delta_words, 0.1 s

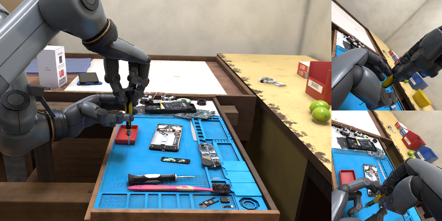R -74 205 616, 6 100 6, 72 -8 69, 4, tips 17 35 123, 24 57 124, 6 54 125, -14 43 56. L -72 241 617, 100 6 -5, -6 6 -100, 36, tips 17 -21 123, 26 -73 125, 6 -73 124, -13 -40 67. Camera 353, 1 36 93, 100 -3 0

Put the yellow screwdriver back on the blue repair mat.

R right 0 close 4t501508498i500495498m500496498r500500500 L right 0 close 10t500495500i500505500m500505500r500500501
